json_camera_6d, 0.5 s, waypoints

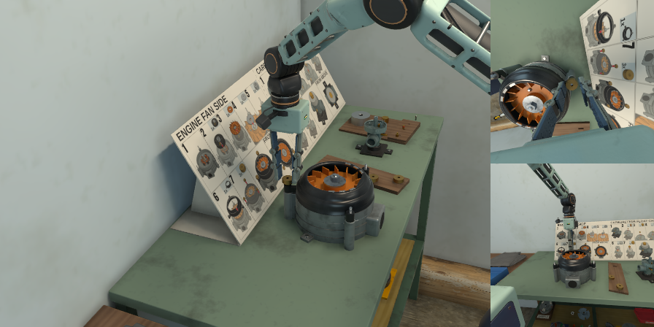R 100 20 1306, 6 86 50, -91 -16 39, 32. Base. Camera 807, -6 -87 -50
{"arm": {"position": [0.100, 0.020, 1.306], "rotation": [-0.418, 0.475, -0.774, -0.906, -0.162, 0.390], "gripper": 0.032}, "base": [0.000, 0.000, 0.000]}

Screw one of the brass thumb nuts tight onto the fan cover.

{"arm": {"position": [0.101, 0.020, 1.307], "rotation": [0.619, 0.360, -0.698, -0.783, 0.350, -0.514], "gripper": 0.032}, "base": [0.000, 0.000, 0.000]}
